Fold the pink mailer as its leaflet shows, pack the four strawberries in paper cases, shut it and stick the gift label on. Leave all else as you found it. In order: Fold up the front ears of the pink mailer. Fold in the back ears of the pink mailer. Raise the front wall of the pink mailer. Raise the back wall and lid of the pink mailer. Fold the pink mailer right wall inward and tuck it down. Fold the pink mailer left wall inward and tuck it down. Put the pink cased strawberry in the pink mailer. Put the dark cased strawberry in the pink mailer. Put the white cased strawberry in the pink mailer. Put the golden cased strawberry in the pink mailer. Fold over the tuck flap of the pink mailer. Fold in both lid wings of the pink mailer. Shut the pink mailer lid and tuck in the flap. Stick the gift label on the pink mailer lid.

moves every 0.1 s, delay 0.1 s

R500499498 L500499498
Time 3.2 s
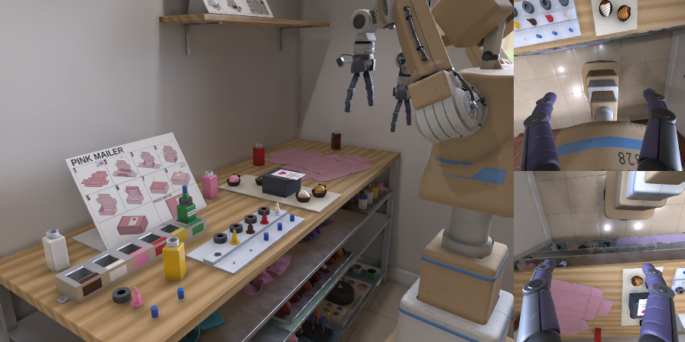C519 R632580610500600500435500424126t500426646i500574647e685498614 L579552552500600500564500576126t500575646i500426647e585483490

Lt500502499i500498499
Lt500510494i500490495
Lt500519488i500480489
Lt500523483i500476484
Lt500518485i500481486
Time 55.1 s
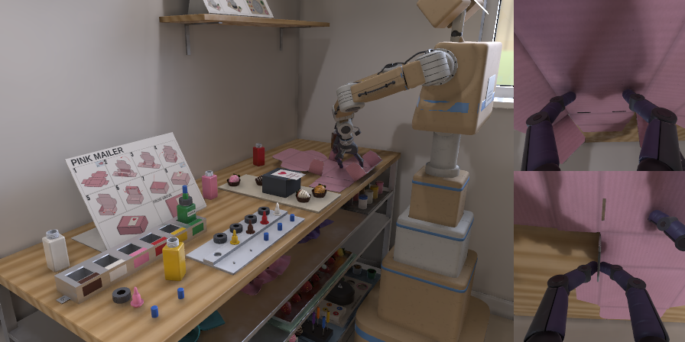C519 R596634722478596514448500415000t500492645i500505646e658543728 L606646691523591536415500553070t500543646i500456647e586556618

R522495487 Lt500504500
R521498486 Lt500505500i500502501
R521502486 Lt500506500
R521507486 Li500503500
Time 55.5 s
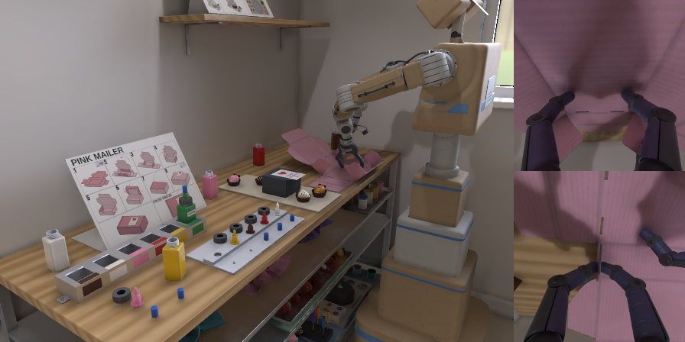C519 R603633718477596514448500415000t500492645i500505646e661543733 L606646692523590536416501554070t500541646i500455647e586557618

R521511487 Lt500506500
R519515488 Lt500506500i500503500
R515518491 Lt500506500i500503501
R511517493 Li500503501
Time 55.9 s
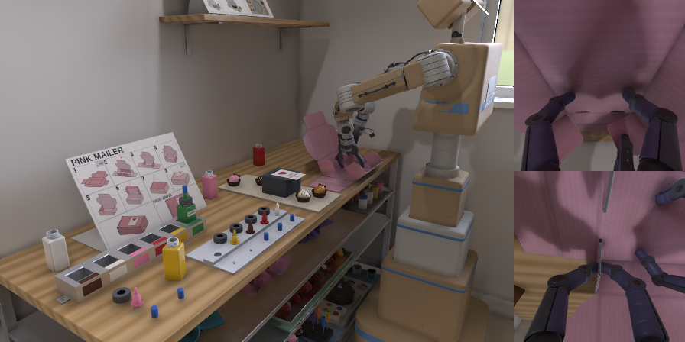C519 R610637713477596514448500415000t500492645i500505646e663546734 L607646691523590536416500554070t500543646i500456646e586557618

Li500503501
Li500503501
R501503501 Lt500505501
Li500504501
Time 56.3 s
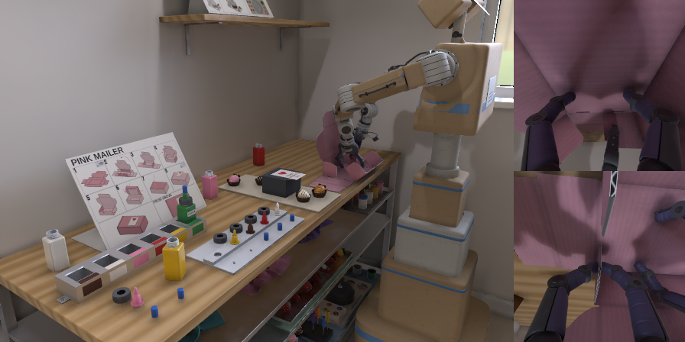C519 R612639712477596514448500415000t500492645i500505645e663548734 L607646691523590536416501554071t500544646i500456646e587557618

hold
hold
L498485495500501500500
L498465492501502500500e483478489
L498449489503501499500t500499500i500501500
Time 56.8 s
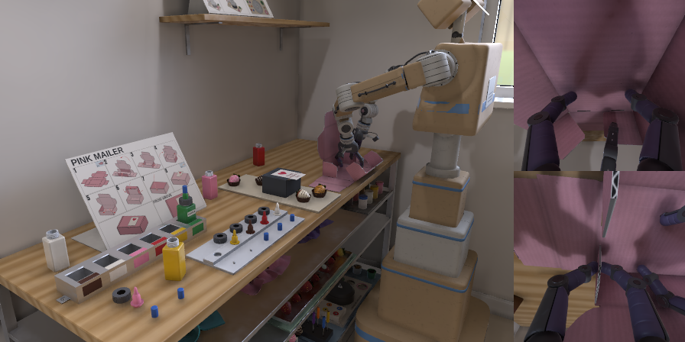C519 R612639712478597513448500415000t500492645i500505645e663548734 L606640690523590536416500554072t500548647i500459647e583553616

L497449482504501498500t500496500i500498500
L492458469505500496500
L487470459505500495500
L483479451506500495500t500499499
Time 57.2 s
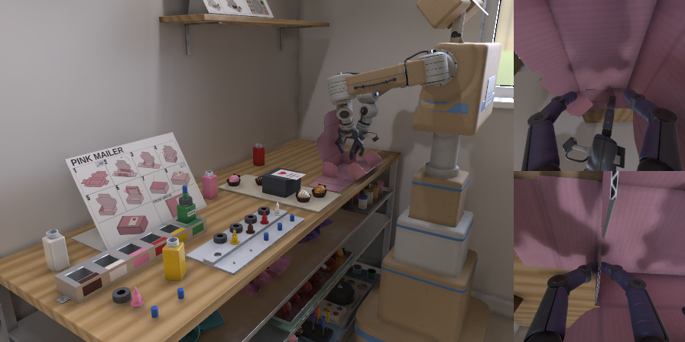C519 R612639712477596514448500415000t500492645i500505645e663548734 L602623679527587542416500554070t500544647i500458647e573545599

L482485450507501495500
L482492448507501495500
L482499450507500495500
L484516459507495495500
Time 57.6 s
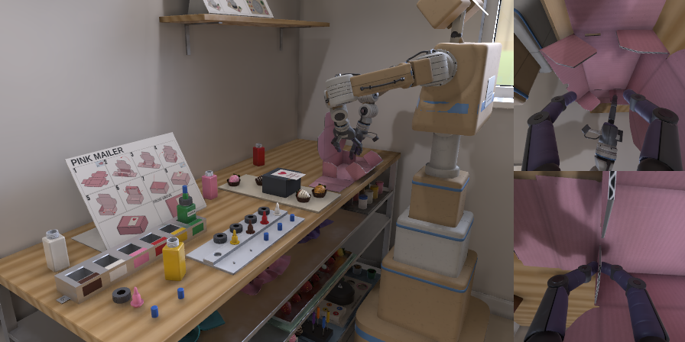C519 R612639712478596514448500415000t500492645i500505645e663548734 L595620658532580550416500554069t500544646i500458647e571545571

L485533468508490495500e512517459
L488546476508488495500
L490547481507489496500
L495530489504493498500
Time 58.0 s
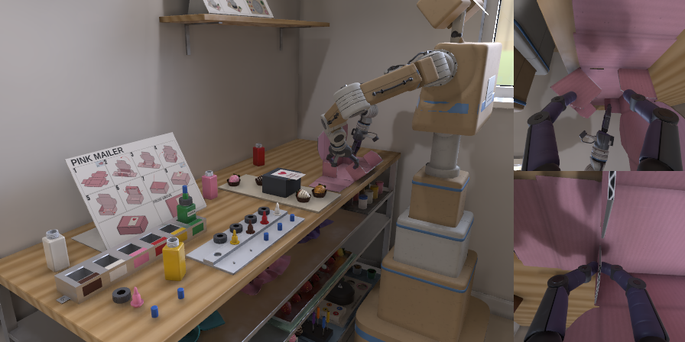C519 R612639712478596514448500415000t500492645i500505645e663548734 L589636648530572563409501542069t500544646i500458647e576553558

hold
hold
Rt500520489i500473484
L501499500
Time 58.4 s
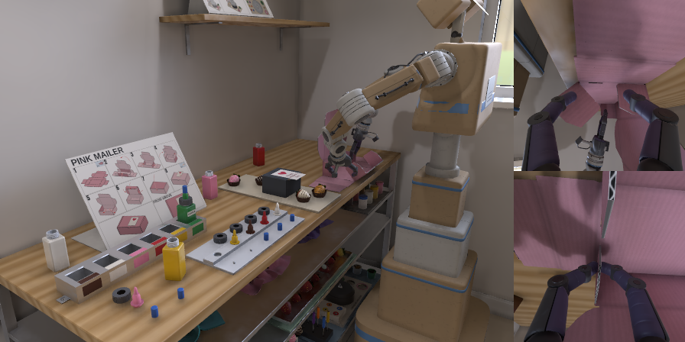C519 R612640712478596514448500415000t500492645i500505646e663548734 L589639647528571565408500540069t500544646i500458647e577555557

L501499500
L501499501
hold
hold
L501499501
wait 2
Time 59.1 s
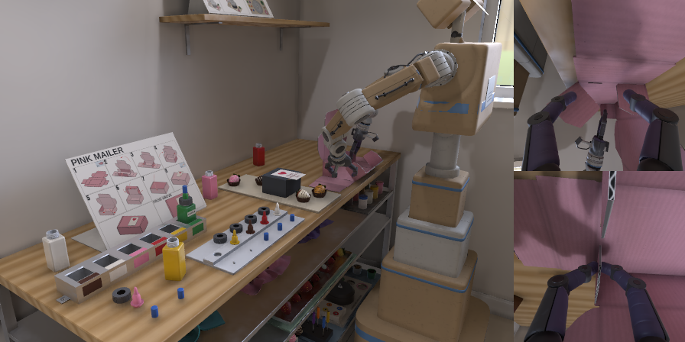C519 R612640712478596514448500415000t500492645i500505646e663548734 L588639647528571565408500539069t500544646i500458647e577555557

L504505505t500512500i500488499
L506512511t500525500i500476499
L508516514500499501500t500531499i500466497
L508515514t500532491i500462489
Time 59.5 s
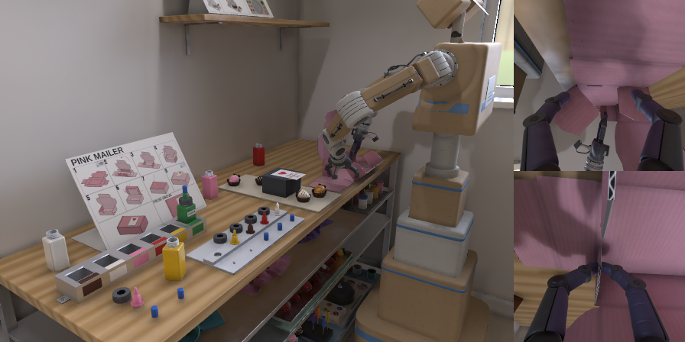C519 R612640712478597514448500415000t500492645i500505646e663548734 L590643651528571565408500539115t500567646i500436647e578559561

L507513514t500529485i500467485
L505511515t500520486
L502504515
L499497514t500504496
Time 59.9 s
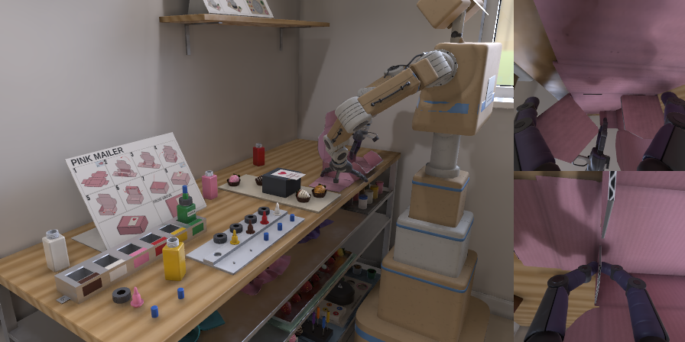C519 R612640712478597514448500415000t500492645i500505646e663548734 L592648657527571565408500539126t500596631i500404633e578563567

L496491512
L493487510
L491486510
L490488510500499500500
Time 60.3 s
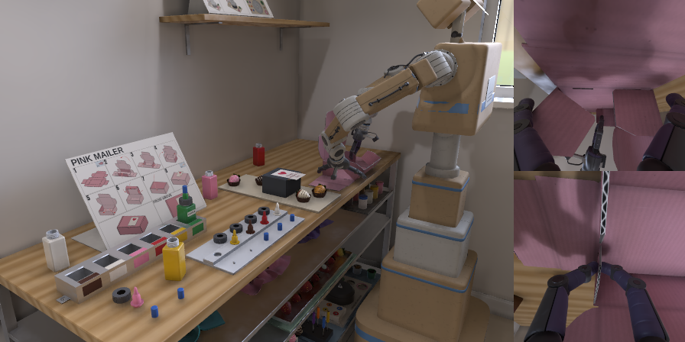C519 R612640712478596514448500415000t500492645i500505646e663548734 L589645661527571565408500539126t500598629i500402631e577561570

L494491508
hold
hold
hold
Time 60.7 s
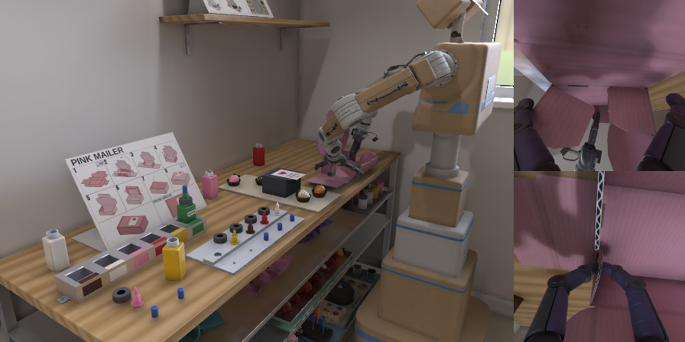C519 R612640712478596514448500415000t500492645i500505646e663548734 L587643662527571565408500539126t500598629i500401631e576560571

L502502507500504500500t500504497i500496498
L504505512500509500500i500496497
L506505514500513500500i500497498
R502501499 L507502513500514500500
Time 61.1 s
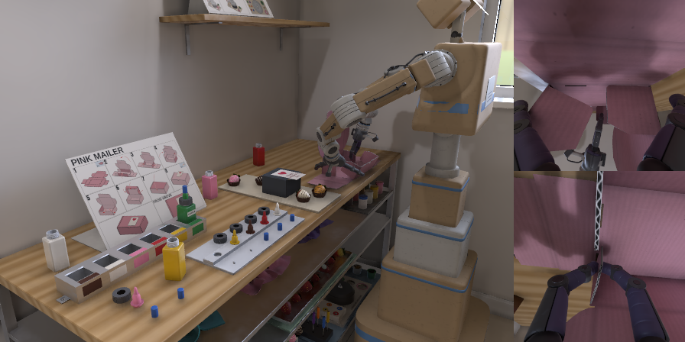C519 R612640712478596514448500415000t500492645i500505646e663548734 L588645665535571561413500550126t500601627i500396627e576561578

L506499509500509500500i500501501
hold
Li500503503
Li500504503
Lt500494505i500511507
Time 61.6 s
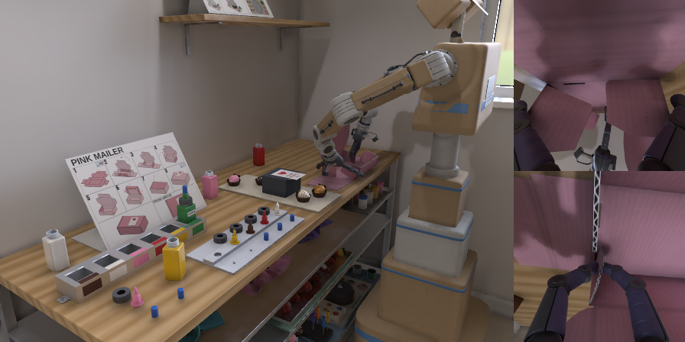C519 R612640712478596514447500415000t500492645i500506646e663548734 L590645667541570558418500557126t500602627i500395626e576561583

L500496501t500488510i500516511
L499494502i500499500
L498493502t500486510i500495497
L498494501t500498500i500508505
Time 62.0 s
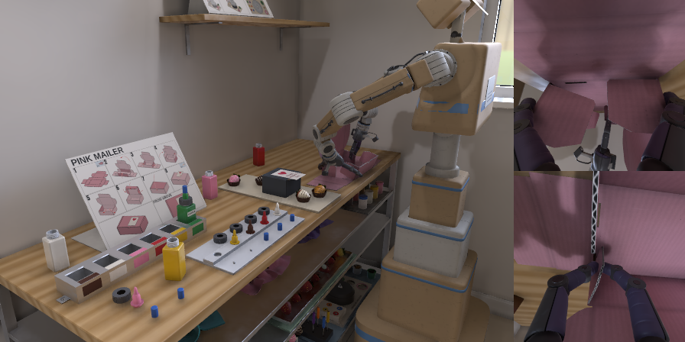C519 R612640712478596514447500415000t500492645i500506646e663548734 L589644667540570558418500557126t500591635i500399630e576560583

L499494500t500498501i500513509
L499494501t500501499
L499493501t500498501i500510507
L499494501t500497502i500511507
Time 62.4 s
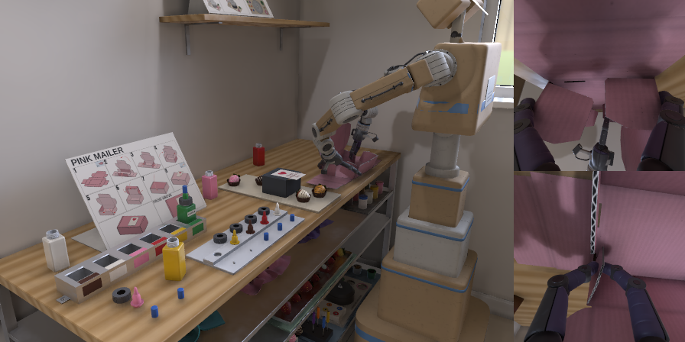C519 R612640712478596514447500415000t500492645i500506646e663548734 L588643667540571558418500557126t500588637i500403633e575559582

Lt500496502i500511507
L500499501t500496502i500511506
L500501501t500495503i500512506
L501501501t500494503i500512506
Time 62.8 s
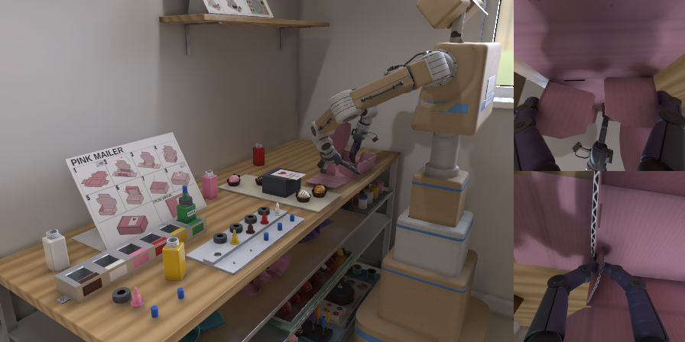C519 R612640712478596514447500415000t500492645i500506646e663548734 L587642667541571558418500557126t500586638i500408635e575559583

Lt500490505i500515507
Lt500490505i500515507
Lt500490505i500515507
Lt500491504i500515507
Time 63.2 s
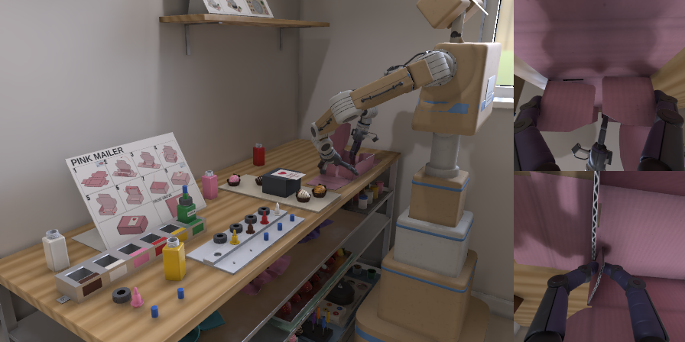C519 R612640712478596514447500415000t500492645i500506646e663548734 L587643667540571558418500557126t500581641i500414638e575559583

Lt500490505i500516507
Lt500488505i500516507
Lt500487505i500518507
Lt500485505i500520508
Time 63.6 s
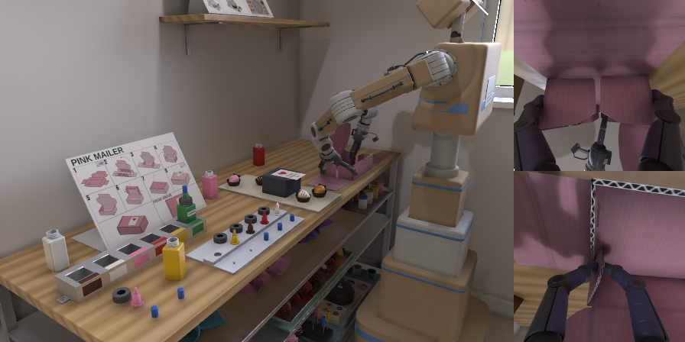C519 R612640712478597514448500415000t500492645i500506646e663548734 L587643667540571559417500556126t500578643i500416639e575559582

Rt500514493i500481491 Lt500485505i500522508
Rt500503498i500495498
Rt500498500i500501500
Rt500497500i500503500
Rt500494500i500508500
Rt500487500i500515500
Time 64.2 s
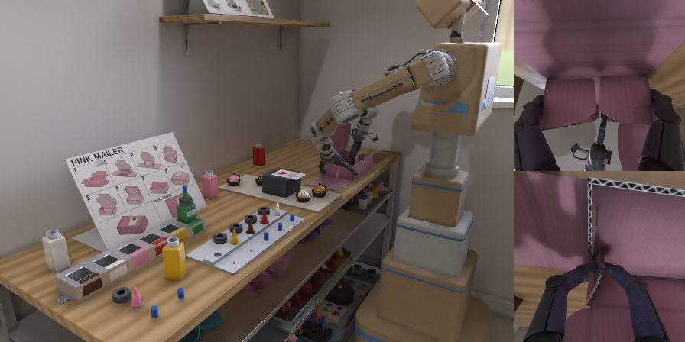C519 R612640712478597514448500415003t500489645i500508646e663548734 L587643667540570559417500556126t500578643i500416639e575559583

Ri500512500
Rt500495500i500507500
hold
hold
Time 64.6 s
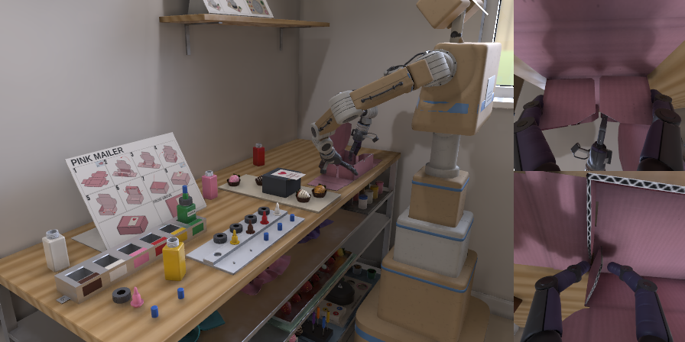C519 R612640712478597514448500415025t500478646i500520646e663548734 L587643667540570559418500557126t500578643i500416639e575559583

R502494500
R505480498
R509468497500499500500
R512466499500497499500e500475509
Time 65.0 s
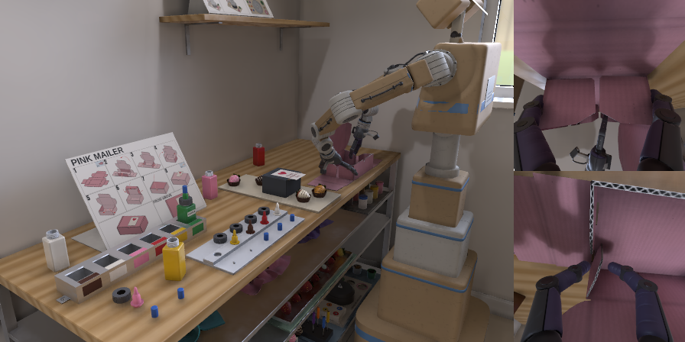C519 R614633711478597513448500414025t500479646i500520646e664544736 L587643667540570559418500557126t500578643i500416639e575559583

R514472504500493497500e501472509
R515481509501488496500e506476513
R516487513501484495500
R517491515501482494500
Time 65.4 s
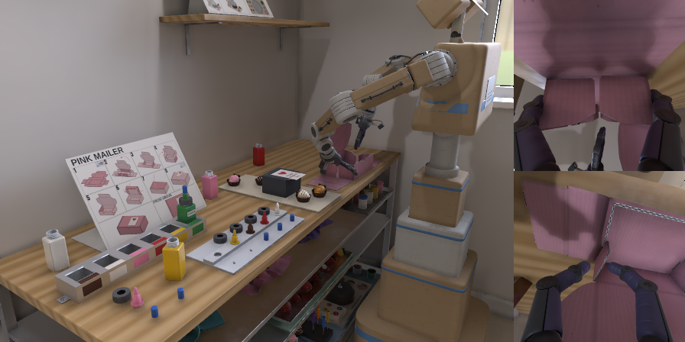C519 R619625714480597511462503407025t500479646i500520646e666535741 L587643667540570558418500557126t500578643i500416639e575559582

R516491516501482494500
R516492516501482494500
R516493516501482494500
R516495516501482495500
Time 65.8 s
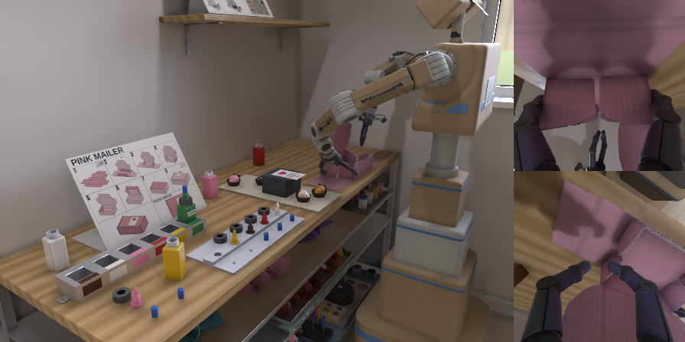C519 R626622721486599508488507401025t500479646i500520646e671531747 L587643667540570558418500557126t500578643i500416639e575559582

R514498516501482495500
R513501515501482496500
R512504514500482497500
R511506514500482497500
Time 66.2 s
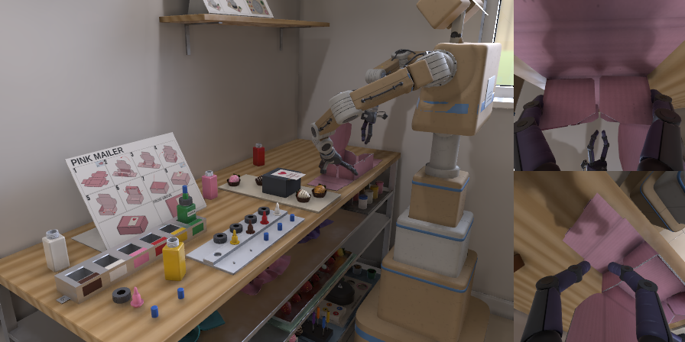C519 R631623727490599506514508401025t500479646i500520646e676529751 L587643667540571558418500557126t500578643i500416639e575559582

R510508515500481497500
R510508515500481497500
R510509514499482497500
R510509514499481498500
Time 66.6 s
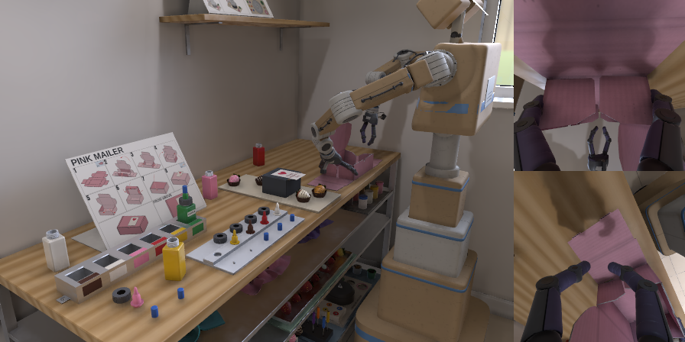C519 R634627733493600503540506409025t500479646i500520646e680530754 L587643667540571558418500557126t500578643i500416639e575559582

R510509514500481498500
R510509514500482498500
R510509514500482497500 Lt500485505i500521508
R510508514501481496500
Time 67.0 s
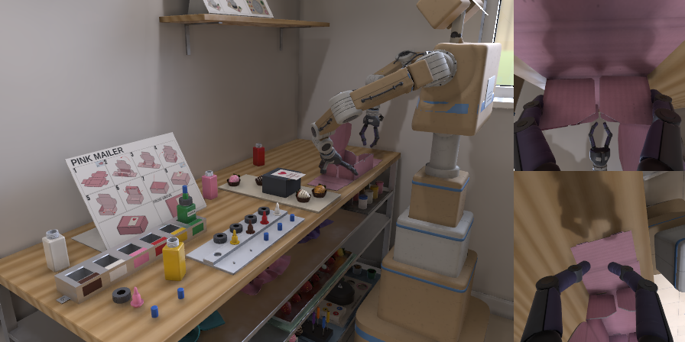C519 R638631739496600501563503423025t500479646i500520646e683531756 L587643667540571558418500557126t500578643i500416639e575559582

R509508514501482496500
R509509514502482496500
R509508512502484496500
R505504506501490498500
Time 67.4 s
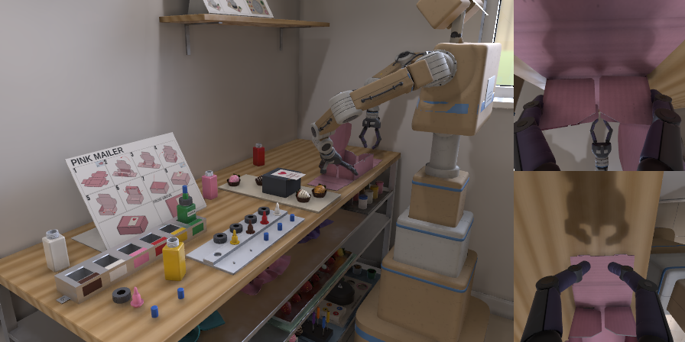C519 R642635745502600503581500441025t500479646i500520646e682532756 L587643667540571558418500557126t500578643i500416639e575559582

R502500501
hold
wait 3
R500498499
hold
